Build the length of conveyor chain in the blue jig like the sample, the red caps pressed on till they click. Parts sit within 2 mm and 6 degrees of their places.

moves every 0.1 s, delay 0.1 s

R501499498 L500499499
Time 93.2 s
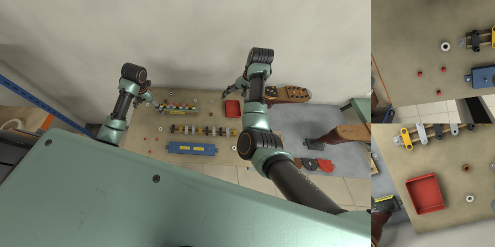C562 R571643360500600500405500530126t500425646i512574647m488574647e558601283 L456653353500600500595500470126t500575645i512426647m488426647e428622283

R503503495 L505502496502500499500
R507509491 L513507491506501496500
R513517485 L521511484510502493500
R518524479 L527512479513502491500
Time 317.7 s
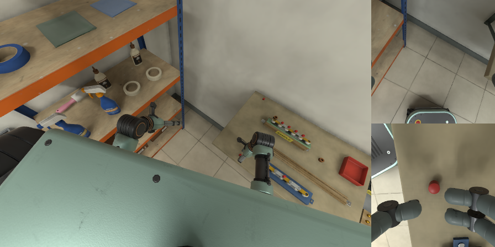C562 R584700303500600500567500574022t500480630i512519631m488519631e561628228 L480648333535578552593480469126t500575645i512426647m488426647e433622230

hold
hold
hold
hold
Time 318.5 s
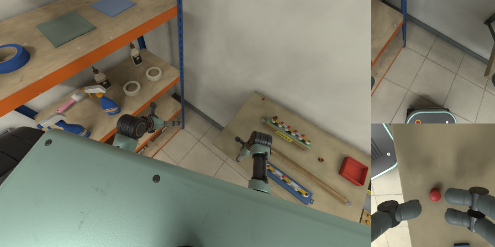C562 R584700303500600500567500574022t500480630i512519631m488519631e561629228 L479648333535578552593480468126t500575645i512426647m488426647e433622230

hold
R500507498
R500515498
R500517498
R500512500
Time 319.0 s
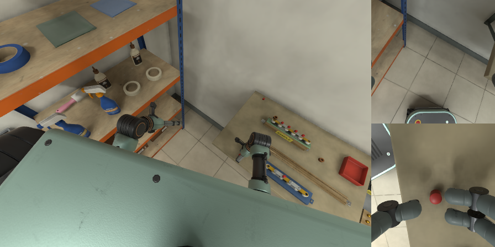C562 R584704303500600500567500574022t500480630i512519631m488519631e561628229 L479648333535578552593480468126t500575645i512426647m488426647e433622230

R500507500
R500502499
hold
Rt500505500i500495500m500496500
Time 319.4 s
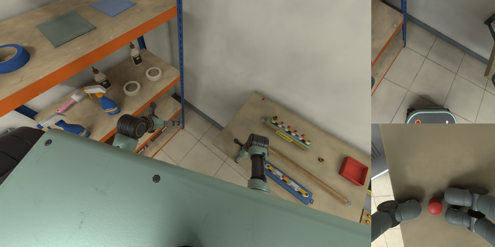C562 R584707303500600500567500574022t500480630i512519631m488519631e561628229 L479648333534578552593480468126t500575645i512426647m488426647e433622230

Rm500495500
Rt500505500i500494500m500495500
Rt500503500i500494500m500495500
Rt500503500i500494500m500495500
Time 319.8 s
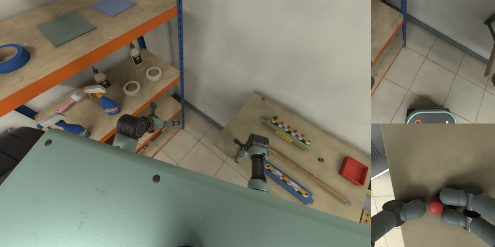C562 R584707303500600500567500574011t500485630i512513631m488514631e561628229 L479648333535578552593480468126t500575645i512426647m488426647e433622230

Rt500503500i500494500m500495500
Rt500504500i500494500m500495500
Rt500499500i500499500m500495500
Rt500501498i500499498m500499499
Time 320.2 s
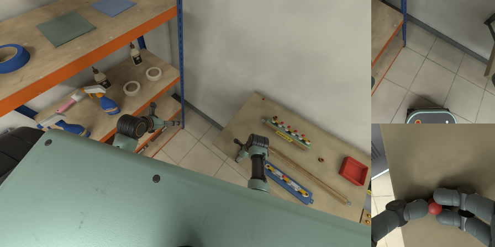C562 R584707303500600500567500574005t500487630i512508632m488509631e561628229 L479648333535578552593480468126t500575645i512426647m488426647e433622230

Rt500503497i500498497m500499498
Ri500498498
Rt500503499i500498500
hold
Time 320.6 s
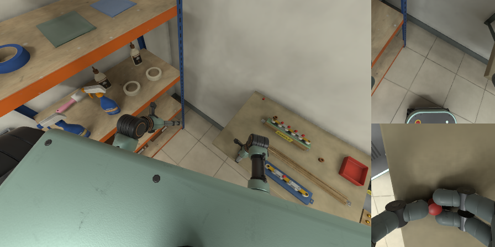C562 R584707303500600500567500574004t500488629i512508630m488509630e561628229 L479648333535578552593480468126t500575645i512426647m488426647e433622230

Rm500498500
hold
Ri500497498m500498499
R500496499
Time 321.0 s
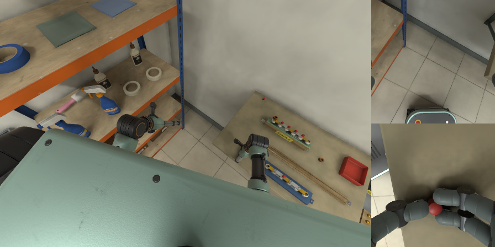C562 R584707303500600500567500574004t500488629i512508631m488509631e561628229 L479648333535578552593480468126t500575645i512426647m488426647e433622230

R502492498
R514485490500500499500m500498499
R527479480
R537474473501500499500
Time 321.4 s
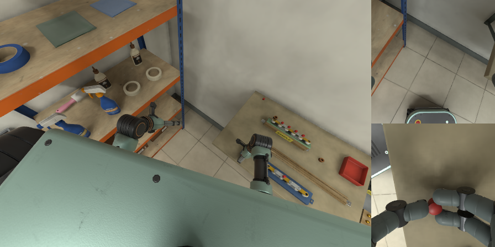C562 R590702299501600500567499574004t500488629i512508631m488509630e565629224 L480648333535578552593480468126t500575645i512426647m488426647e433622230

R542472470
R544475469501500500500
R544480469501500500500t500503499m500497499
R546485468
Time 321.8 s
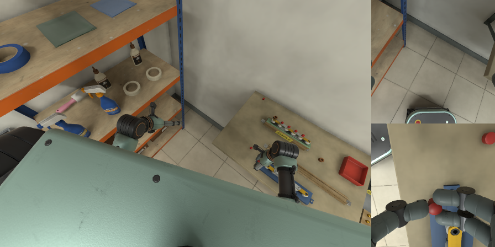C562 R606692287501600502567498574004t500488629i512508631m488509630e583625211 L479648333535578552593480468126t500575645i512426647m488426647e432622230

R547488468501500499500
R546493468
R547496466501500499500
R547499466
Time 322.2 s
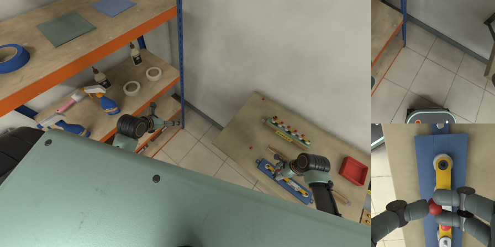C562 R625689274502600503567496574003t500488629i512508631m488509630e603612198 L479648333535578552593480468126t500575645i512426647m488426647e432622230

R547500467501500499500
R540506472
R531511478501500499500
R518512487501500500500
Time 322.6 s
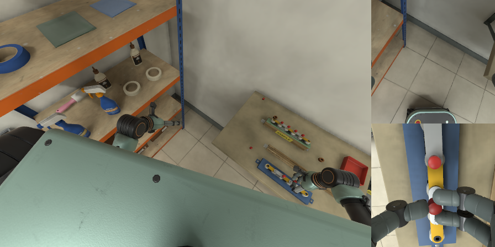C562 R642691262503600504567495574003t500488629i512508631m488509630e614600193 L479648333534578552593480468126t500575645i512426647m488426647e432622231

R505509495
R499505500
hold
hold
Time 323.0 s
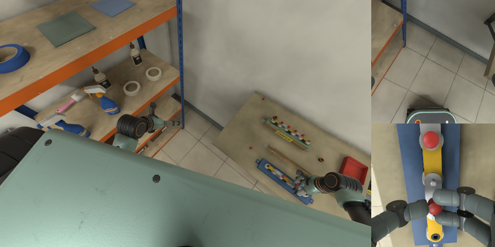C562 R644694261503600505567495574003t500488629i512508631m488509630e613601193 L479648333534578552593480468126t500575645i512426647m488426647e432622230

hold
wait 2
R498498500
hold
hold
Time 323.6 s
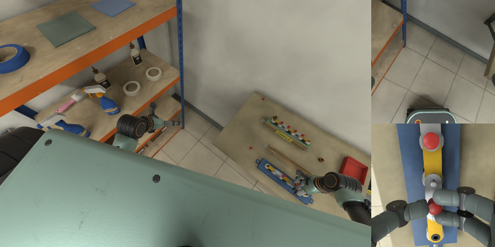C562 R644694261503600505567495574003t500488629i512508631m488509630e613601193 L479648333534578552593480468126t500575645i512426647m488426647e432622230

hold
R496499503499500499500
R493499506498500499500
R491498508498500499500
R492498507498500499500
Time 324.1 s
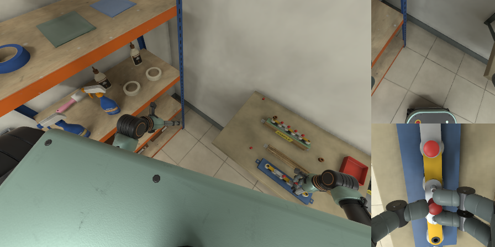C562 R642694263504600503567496574003t500488629i512508631m488509630e611604195 L479648333534578552593480468126t500575645i512426647m488426647e432622230

R494500504
R497503501499500500500
R499504499
R499504499
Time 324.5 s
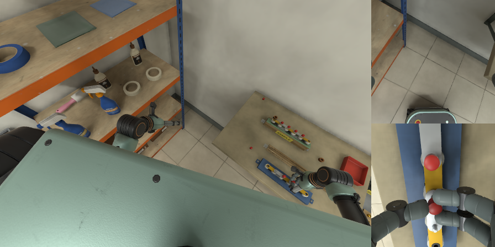C562 R641695264504600501567497574003t500488629i512508631m488509630e610606196 L479648333534578552593480468126t500575645i512426647m488426647e432622230

R499504500
R499504499
R499502500
hold
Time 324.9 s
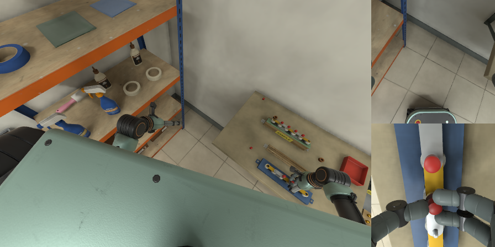C562 R641697264504600501567497574003t500488629i512508631m488509630e609607197 L479648333534578552593480468126t500575645i512426647m488426647e432622230

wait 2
Rt500501499i500499500m500499499
Rt500500501i500499500m500499500
Rt500498500i500502500m500502500
Rt500497500i500503500m500503500
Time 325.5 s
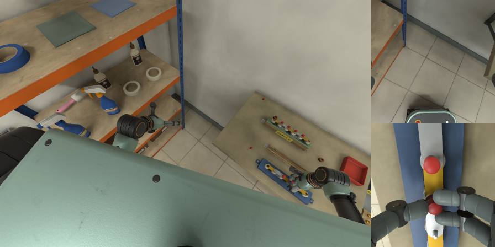C562 R641697264504600501567497574004t500487630i512508631m488509631e609607197 L479648333534578552593480468126t500575645i512426647m488426647e432622230

Rt500496500i500504500m500504500
Rt500493500i500509500m500508500
Rt500496500
R499499499
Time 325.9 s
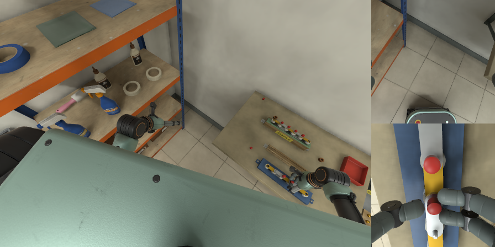C562 R641697264504600501567497574018t500481630i512516631m488516630e608607197 L479648333534578552593480468126t500575645i512426647m488426647e432622230

hold
hold
R499494500
R499485500
R494480506t500499500i500501500m500501500
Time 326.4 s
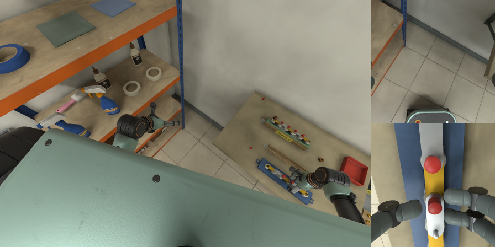C562 R641696264504600501567497574020t500481630i512518631m488518631e609607197 L479648333534578552593480468126t500575645i512426647m488426647e432622230

R485479517
R476485529500500501500
R470492537
R467497541500500501500
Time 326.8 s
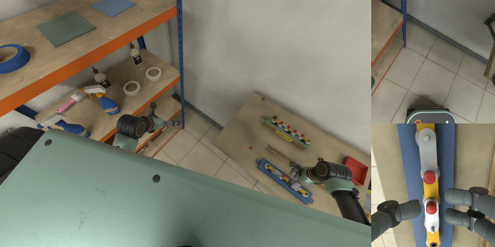C562 R634689273503600501567497574022t500480630i512519631m488519631e606611201 L479648333534578552593480468126t500575645i512426647m488426647e432622231

R466500542
R467502541500500501500
R467505540
R468509538499500501500
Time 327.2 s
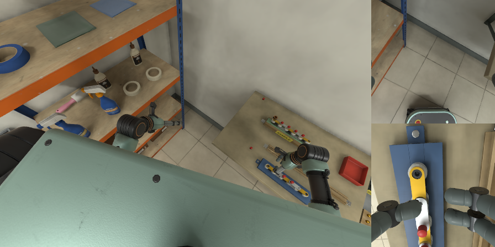C562 R622689290502600501567498574022t500480630i512519631m488519631e592622217 L479648333534578552593480469126t500575645i512426647m488426647e433622230

R469513537
R470515536
R472516534
R476515529500500501500
